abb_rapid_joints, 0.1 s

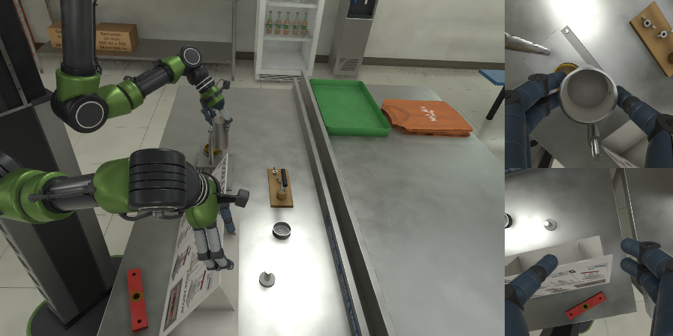R joints -22 21 92 43 -97 87, 578 71 342, 30 18 -94, 50 -87 0, 67, tips 0 -43 145, 12 41 147, -12 42 147. L joints 85 -22 123 41 -87 85, 182 514 234, 5 28 -96, 99 -12 1, 45, tips 0 31 145, 12 -31 146, -12 -31 146. Torso joints 791. Base. Camera 833 -235 853, -43 64 -63, 80 59 5
T_ROB_R: MoveAbsJ [-22.2,21.5,92.3,43.0,-97.0,86.6], vmax, fine, tool0;
T_ROB_R: g_MoveTo 67.1;
T_ROB_R: Set_thumb [0.0,-42.6,145.4];
T_ROB_R: Set_index [11.5,41.5,147.0];
T_ROB_R: Set_middle [-11.5,41.7,146.9];
T_ROB_L: MoveAbsJ [85.3,-21.9,122.8,41.4,-86.9,84.7], vmax, fine, tool0;
T_ROB_L: g_MoveTo 44.8;
T_ROB_L: Set_thumb [0.0,31.2,144.8];
T_ROB_L: Set_index [11.5,-30.5,146.4];
T_ROB_L: Set_middle [-11.5,-30.9,146.4];
Set_torso [790.6];
Set_base [0.0,0.0,0.0];

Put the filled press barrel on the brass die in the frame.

T_ROB_R: g_MoveTo 67.9;
T_ROB_R: Set_thumb [0.0,-42.8,145.4];
T_ROB_R: Set_index [11.5,42.2,147.0];
T_ROB_R: Set_middle [-11.5,42.0,146.9];
T_ROB_L: MoveAbsJ [92.4,-23.5,123.1,41.5,-87.7,81.9], vmax, fine, tool0;
T_ROB_L: g_MoveTo 30.0;
T_ROB_L: Set_thumb [0.0,12.3,139.6];
T_ROB_L: Set_index [11.5,-14.7,142.4];
T_ROB_L: Set_middle [-11.5,-15.0,142.4];
